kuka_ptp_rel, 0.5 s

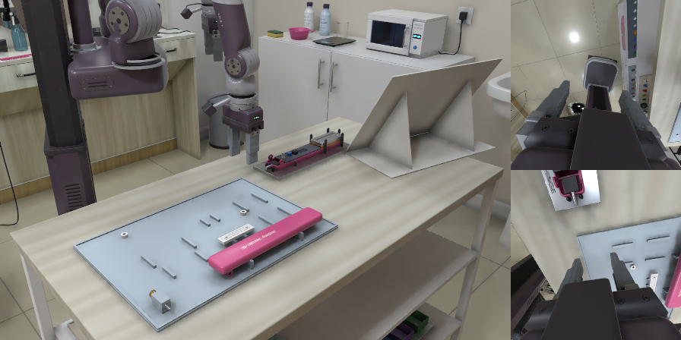R joints 46 11 61 95 3 14 -71, 264 -395 99, 1 1 -100, 39 -92 -1, 53. L joints -16 18 4 134 0 25 16, 333 108 235, 0 0 -100, 0 -100 0, 94. Torso joints 819. Base. Camera -70 -1414 572, 30 85 -43, 94 -34 0

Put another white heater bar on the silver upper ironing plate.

R: PTP_REL {A1 17.93, A2 8.58, A3 -5.66, A4 -10.05, A5 -0.08, A6 7.07, A7 -17.87}
R: GRIP(29.3)
